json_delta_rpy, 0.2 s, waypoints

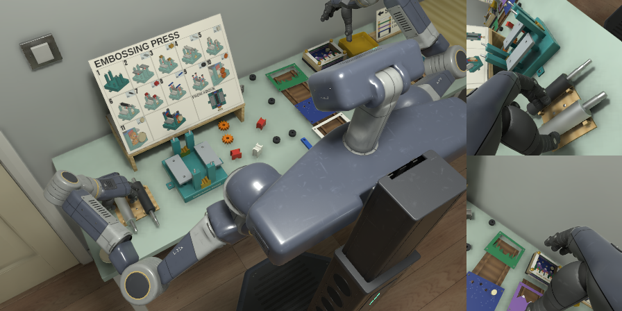R 479 -349 334, 0 0 -100, 100 0 0, 96, tips 15 -12 123, 21 106 124, 4 106 125, -13 107 122, -28 104 102. L 415 440 71, 17 0 -98, -1 100 0, 41, tips 15 -19 124, 23 -75 125, 6 -75 126, -9 -40 66, -21 -39 60. Base. Camera -264 470 1124, 50 -30 -81, -52 -86 0

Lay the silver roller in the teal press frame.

{"right": {"position": {"x": -0.3, "y": 0.0, "z": 0.2}, "rotation": {"roll": 0.0, "pitch": -0.1, "yaw": 0.0}}, "left": {"position": {"x": -0.7, "y": 0.6, "z": -8.0}, "rotation": {"roll": 0.0, "pitch": 0.0, "yaw": -0.4}, "grip": 0.44, "thumb": {"thumb_x": 0.2, "thumb_y": 0.3, "thumb_z": 0.0}, "index": {"index_x": 0.0, "index_y": 0.4, "index_z": 0.9}, "middle": {"middle_x": 0.0, "middle_y": -0.1, "middle_z": 0.0}, "ring": {"ring_x": 0.0, "ring_y": -0.1, "ring_z": -0.6}, "little": {"little_x": -0.3, "little_y": -0.5, "little_z": -0.5}}, "base": {"forward": 0.1, "left": 0.1, "turn_left": 0.0}}
